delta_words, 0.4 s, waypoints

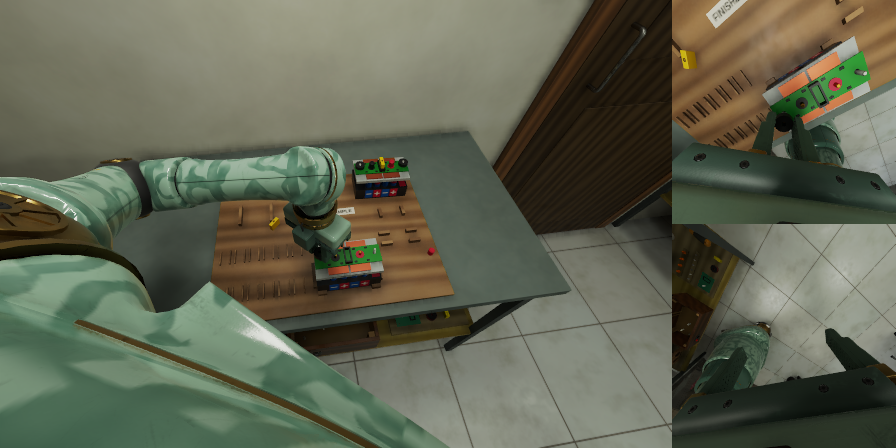R 526 463 -54, 0 100 0, 84 0 -54, 110. L -32 488 277, 0 100 0, 80 0 -60, 24. Base. Head 32 55. Camera 608, 0 82 58, 100 0 0

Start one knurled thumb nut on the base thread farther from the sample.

R right 0 L down 10 near 1 close 23 B500500500
